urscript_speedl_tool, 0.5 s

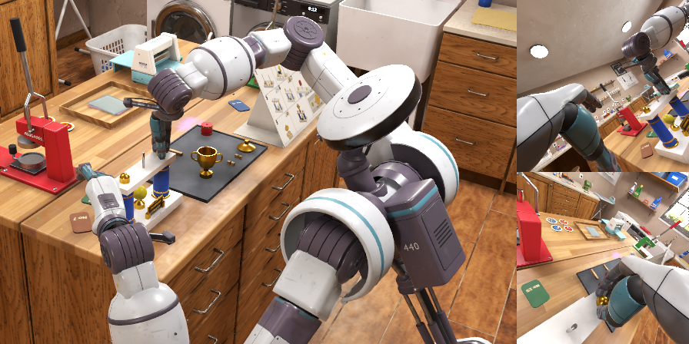R -188 905 1630, -2 100 -1, -7 0 100, 16, tips 18 39 152, 35 74 154, 8 77 154. L -286 859 1271, -38 66 65, 33 75 -57, 119, tips 21 14 152, 30 -130 154, 6 -130 154. Base. Camera 1081, 4 51 86, 100 -8 0

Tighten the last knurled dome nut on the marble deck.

speedl(in_tool([-0.005, 0.018, -0.058, 0.00, 0.00, -0.03]), a=5) # right
rq_move(199) # right
set_thumb([0.004, -0.012, 0.001]) # right
set_index([0.000, 0.017, 0.001]) # right
set_middle([0.001, 0.013, 0.001]) # right
speedl(in_tool([0.000, 0.000, 0.000, 0.00, 0.00, 0.00]), a=5) # left
rq_move(0) # left
set_thumb([0.000, 0.000, 0.000]) # left
set_index([0.000, 0.000, 0.000]) # left
set_middle([0.000, 0.000, 0.000]) # left
set_base([0.000, 0.000, 0.000])
